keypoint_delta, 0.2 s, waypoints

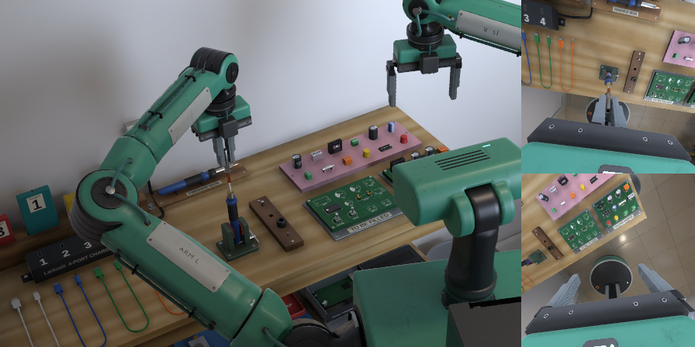R 247 948 1447, 0 100 0, 99 0 11, 110. L -151 1035 1401, 0 100 0, 89 0 45, 10. Base. Camera 1283, -5 61 79, 100 8 0

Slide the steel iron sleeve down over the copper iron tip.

R500500500500500500500500500 L500504499497500499505500503 B500500500
